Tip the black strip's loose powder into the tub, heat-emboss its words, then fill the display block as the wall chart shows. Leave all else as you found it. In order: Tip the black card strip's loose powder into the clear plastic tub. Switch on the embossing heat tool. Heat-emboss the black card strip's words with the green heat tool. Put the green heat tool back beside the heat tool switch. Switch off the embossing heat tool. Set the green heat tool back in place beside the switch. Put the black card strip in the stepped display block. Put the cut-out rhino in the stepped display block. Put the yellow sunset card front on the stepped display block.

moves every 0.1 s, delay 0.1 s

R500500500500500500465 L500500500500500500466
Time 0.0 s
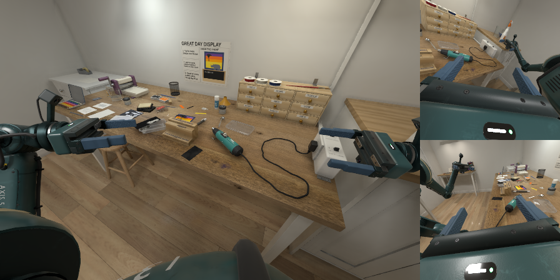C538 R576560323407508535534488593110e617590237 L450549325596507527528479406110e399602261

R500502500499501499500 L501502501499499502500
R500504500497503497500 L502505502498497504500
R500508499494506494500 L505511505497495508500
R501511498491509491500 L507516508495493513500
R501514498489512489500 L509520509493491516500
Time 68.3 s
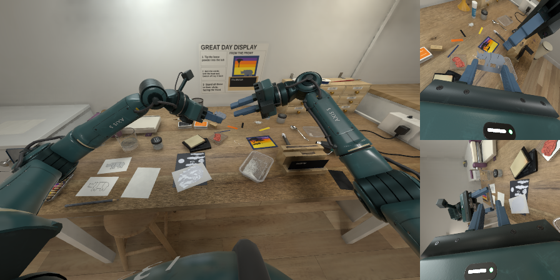C538 R520555362410542514544588517025e587564289 L504560362575553541553489416051e402563309

B510461518
B511460519
B511460519
B511459519
B511459519
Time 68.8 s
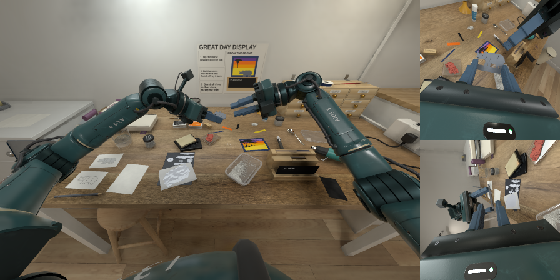C538 R520555362410542514544588517025e587564289 L504560362575553541553489416051e401563309

B511459519
B511459519
B511459519
B511459519
L500500500 B511459519
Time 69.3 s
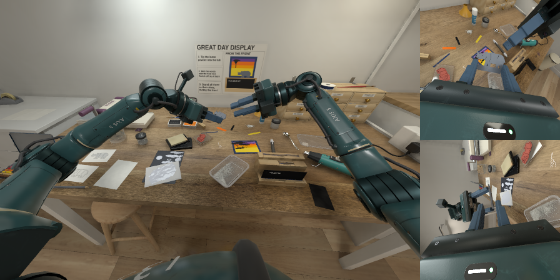C538 R520555362410542514543588517025e587564289 L504560362575553541553490416051e401563309

B511460519
B511461518
B511461518
B510462518
B510462518
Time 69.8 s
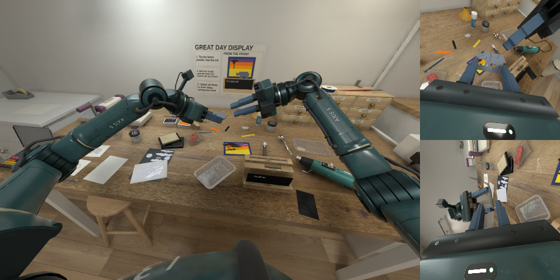C538 R520555362410542514544588517025e587564289 L504560362575553541553489416051e402563309

B509463517
B509465516
B509466516
B509467515
B509468514
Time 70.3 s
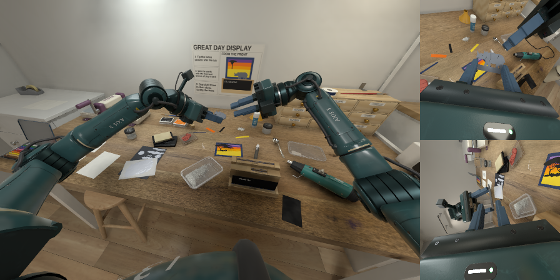C538 R520555362410542514544588517025e587564289 L504560362575553541553489416051e402563309

B508470514
B507473513
B507474512
B507475511
B506477511
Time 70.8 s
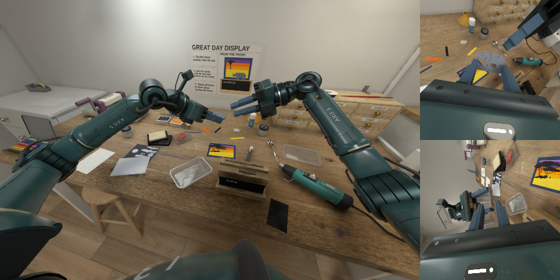C538 R520555362410542514544588517025e588564290 L504560362575553541553489416051e402563309

B505479510
B505481509
B504483508
B504486507
B503487506
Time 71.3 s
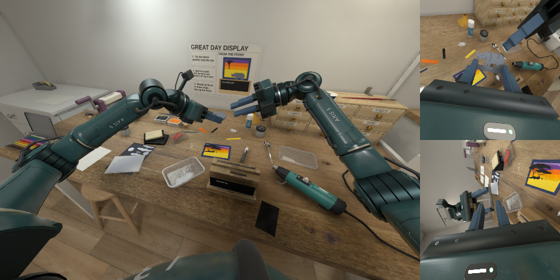C538 R520555362410542514543588517025e588564290 L504560362575553541553489416051e402563309

B503489505
B502492503
B501494502
B501496502
hold
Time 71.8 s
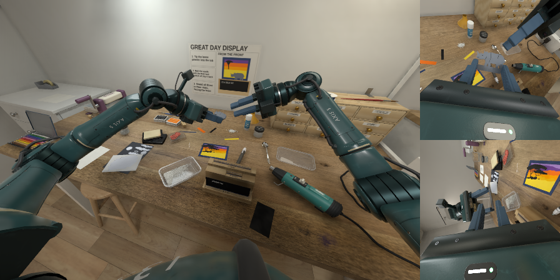C538 R520555362410542514544588517025e589564290 L504560362575553541553489416051e403563309

hold
hold
hold
hold
R498501500
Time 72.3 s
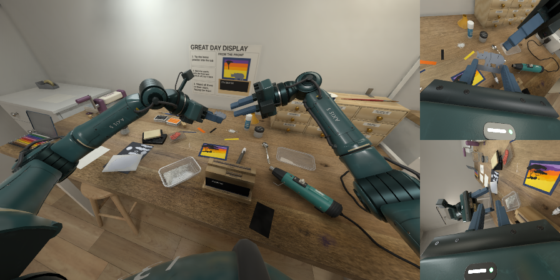C538 R520555362410542514543588517025e589564290 L504560362575553541553489416051e403563309

R494503500
R490505501500501501500
R487507501
R485508501500502501500
R486507501
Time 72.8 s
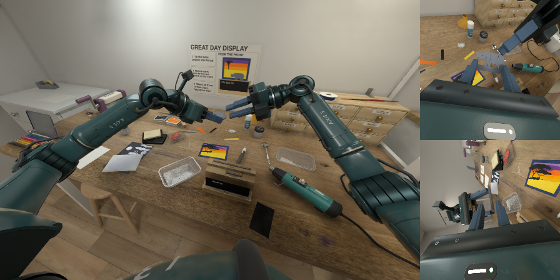C538 R515558362410541515543589516025e587566290 L504560362575553541553489416051e403563309

R489505501
R493503501501501500500
R496502500
hold
hold
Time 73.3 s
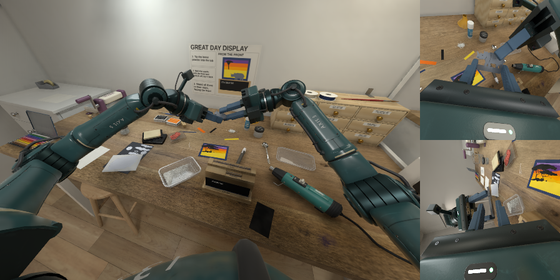C538 R511560362410540517543589516025e586568290 L504560362575553541553489416051e403563309

R501500500500500500475
hold
R500500500
hold
hold
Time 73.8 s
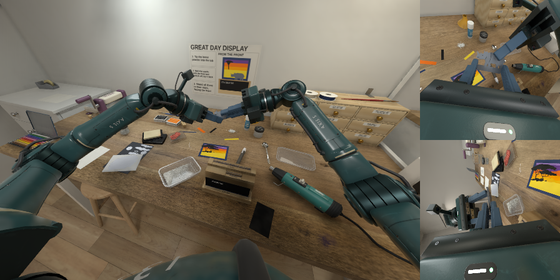C538 R511560362410541517543589516004e586568290 L504560362575553541553489416051e403563309

hold
hold
hold
L501501500500500500516
hold
hold
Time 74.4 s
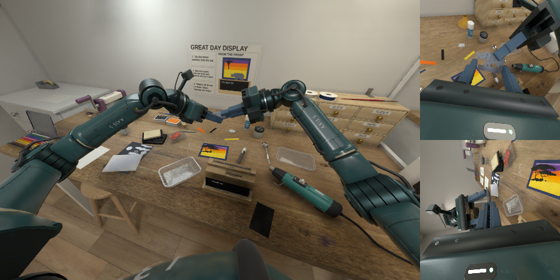C538 R511560362410541517543589516003e586568290 L504560362575553541553490416059e403563309

hold
hold
hold
L495496498
L489492494
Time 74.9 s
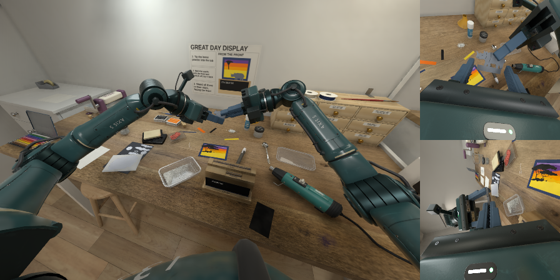C538 R511560362410540517543589516003e586568290 L504560362575553541553489416067e403563309

L480487490
R501501498501499500500 L476483487
R502503494503497498500 L476483488
R503505489506495495500 L480486490
R505507483509492492500 L488492494
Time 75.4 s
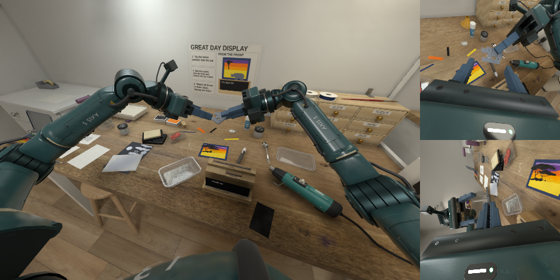C538 R511560361410542515544587520003e586568290 L493552356575552541553490416067e395559303

R507508478512489490500 L494497497
R508509475513488489500 L499500500500501500500
R507510475513487489500 L502504502500502501540
R507510475514487489500 L506514505500507503540
R508510475514487488500 L509525509501512505538
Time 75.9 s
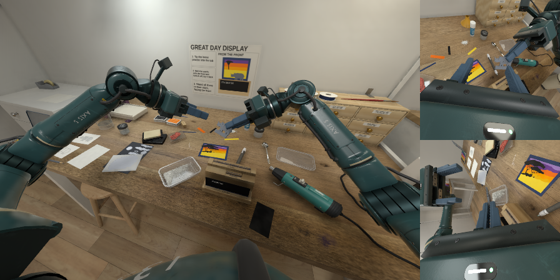C538 R515565349417555508552571548003e592569286 L491552356575553539551490415076e393558302

R508510475514487488500 L511535513501517507500
R508509476514487488500 L512539515501519508500
R509509476514487488500 L513542516502520509500
R509509476513488489500 L513542516502520509500
R508510476514487489500 L513542516502521509500
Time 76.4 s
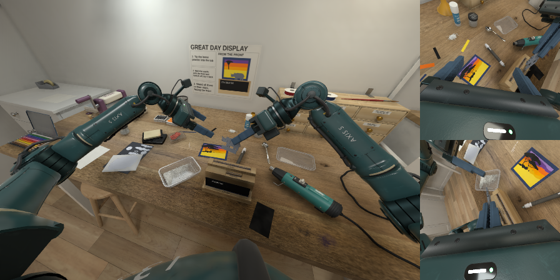C538 R519570335429570507549542576003e599568282 L498572363576563515521497402110e402564308

R508510477514487489500 L512540516502520508500
R507513480513488489500 L512541516502520509500
R506516484511489489500 L511538515502519508500
R505519489510490491500 L508530513502515507500
R503520494509492493500 L504520509501509505500
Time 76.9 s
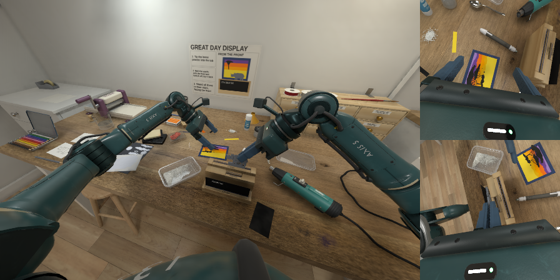C538 R523577325442581510536514592003e605568278 L504593371567573489485500401110e422567317

R501517498506495495500 L502510505501504502500
R500512500503497497500
hold
R501502500501500500500 L500500500500500501500
hold
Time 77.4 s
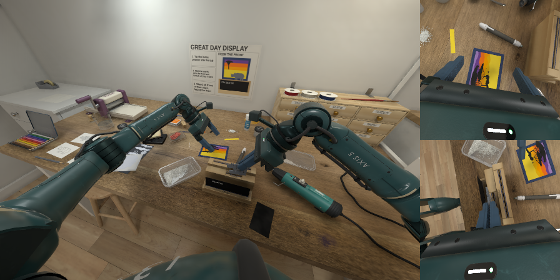C538 R524584324447584513529504595003e606570276 L505597373564575486479500402110e428566319

R500500500500500500500 L500500500500500500500
hold
R500501501
R500503501
R501505501
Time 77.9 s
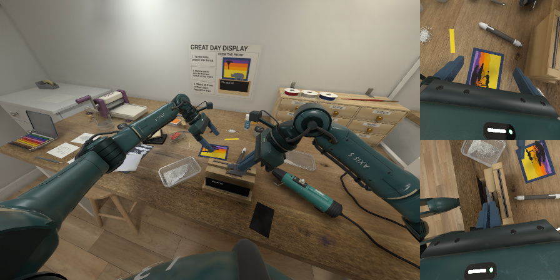C538 R524584324447584513530504595003e606570276 L505597373564576486479500402110e429566319

R501505500
R501505500
R500505501
R500505501
R500504500
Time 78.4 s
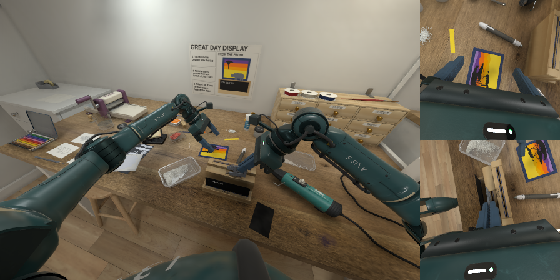C538 R524587324447584513530504595003e607571275 L505597373564576486479500402110e429566319

R501504500
R500500500
hold
hold
hold
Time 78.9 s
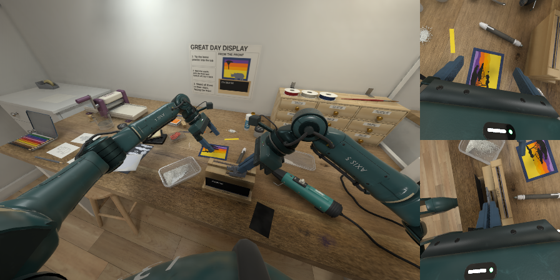C538 R524587324447584513530504595003e607571275 L505597373564576486479500402110e429566319

hold
hold
hold
R499501501
R498501503
R498501504
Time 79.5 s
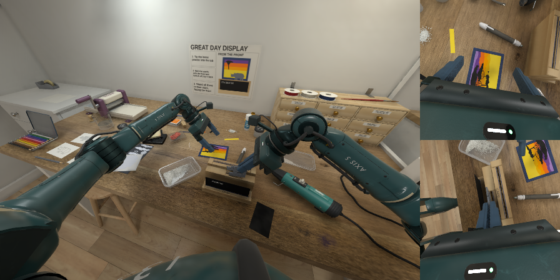C538 R524587324447584513529504595003e607571275 L505597373564576486479500402110e429566319

R498502504
R498502504
R498502504500500499500
R497502504
R497501501502500500500
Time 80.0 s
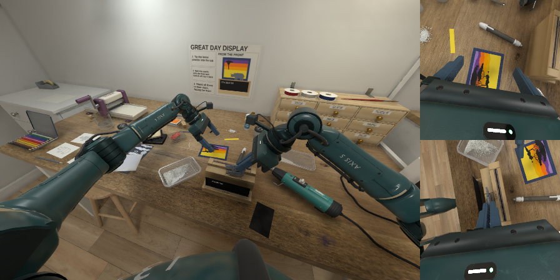C538 R523588326447584512529504596003e605571276 L505597373564576486479500402110e429566319

R497502499504500501500
R498503498504500502500
R499504498502500503500
R501504499501500505500
R502504499501500505500
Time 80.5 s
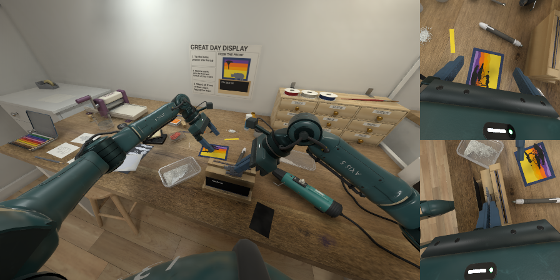C538 R522589326444581517529500596003e606573274 L505597373564576486479500402110e429566319

R502504499502500505500
R501503499502500504500
R501502499501500503500
hold
hold
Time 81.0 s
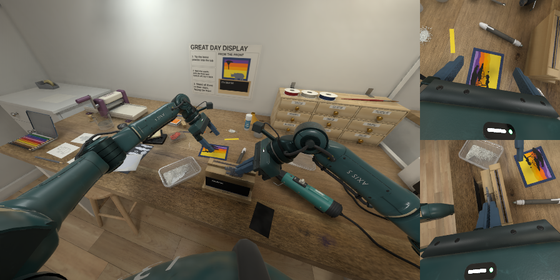C538 R523591325438576519530500595003e608576270 L505597373564576486479500402110e429566319

hold
R500500500499499500515
hold
R500500500500500500500
hold
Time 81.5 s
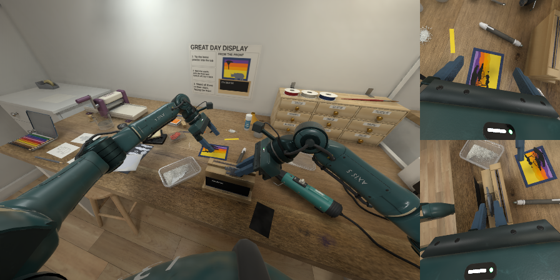C538 R523591325438577518529501596018e608576270 L505597373564576486479500402110e429566319

hold
hold
R502498500 L500503500
R505494499 L501507500
R509489497 L502513500
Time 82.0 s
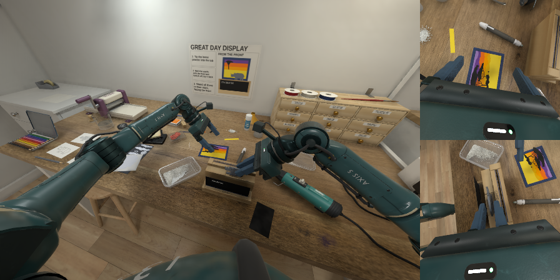C538 R523590325438577519529500596018e609576270 L505598373564576486479500402110e429566319

R512484496 L502517500
R514480496 L502518501
R515475496501500500507 L502518501
R514471495 L501514501
R512470496 L500509500
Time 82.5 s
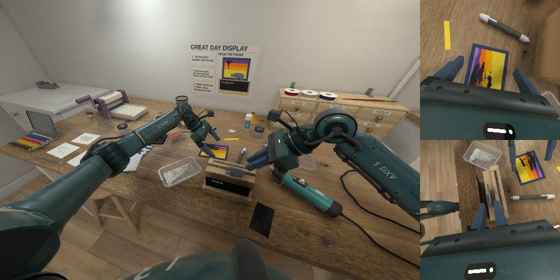C538 R530580323438576520530499596023e613572268 L506606373564576486479500402110e430569318

R508475497 L500504500
R505483498
R503491499
hold
hold
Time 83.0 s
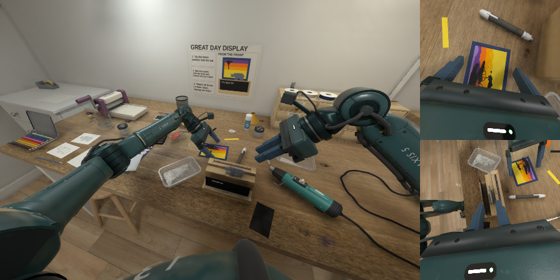C538 R533570322438576519530499596025e615566269 L506608373564576486479500402110e431570318

hold
L500501501
L500502501500499500500
L500504500
L500505500
L500505500
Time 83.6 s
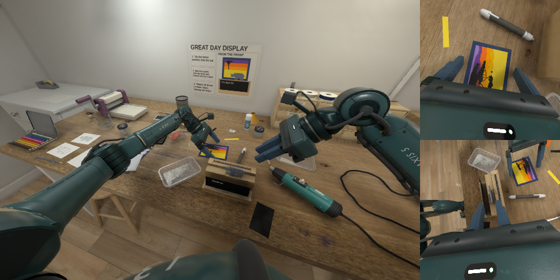C538 R533570322438576519529500596025e615566269 L506609374564576487480500402110e431570318

L500504500
L500500500
hold
hold
hold
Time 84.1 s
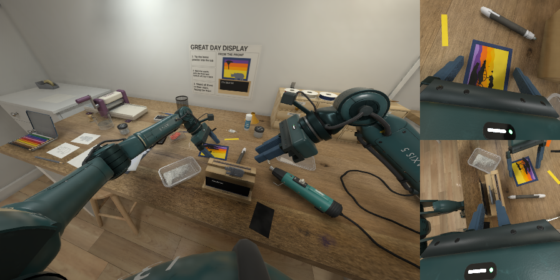C538 R533570322438576519529500596025e615566269 L506610374564576487480500402110e431571318

hold
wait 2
L500501500
L500502500500500500497
hold
L500502500500500500497
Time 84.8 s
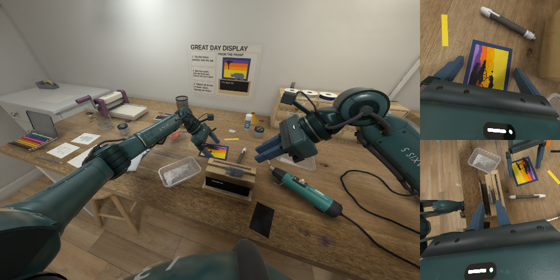C538 R533570322438576519529500596025e615566269 L506610374564575487480500402109e431571318

L500502501500500500497
hold
L500502501501500500497
hold
L500502501501500500497
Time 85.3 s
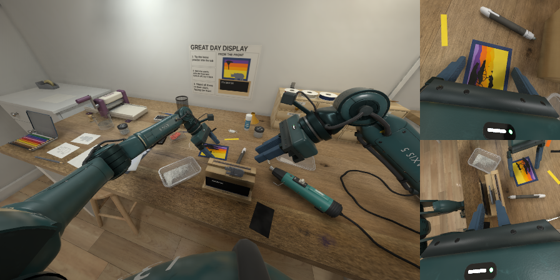C538 R533570322438576519529500596025e615566269 L506610374564575486480500402102e431571318

hold
L500502501501499500497
hold
L500502501501500500497
hold
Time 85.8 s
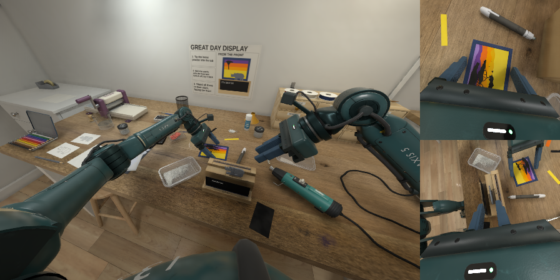C538 R533570322438576519529500596025e615566269 L506610374565575486480500402097e431571318

hold
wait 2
L500501501501500500497
L500498501
L500494501
L501488501
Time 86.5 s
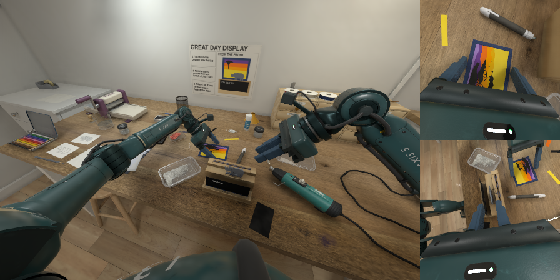C538 R533570322438576519529500596025e615566269 L506609374565575486480500402096e431571318

L500484500
L500485500
L500488500
L500493500
hold
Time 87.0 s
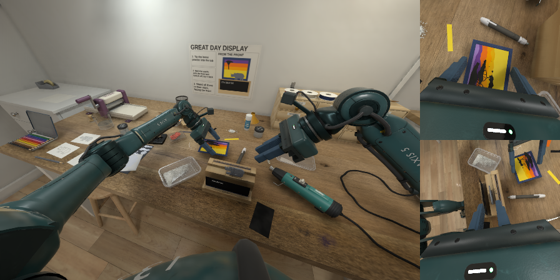C538 R533570322438576519529500596025e615566269 L506602374565575487480500402096e430568318

hold
hold
R500494502499501501500 L500494500
R500487504498501502500 L501488499502500500500
R501477509496502503500 L502481497506502498500
R502471513494503505500 L502478495509503497500
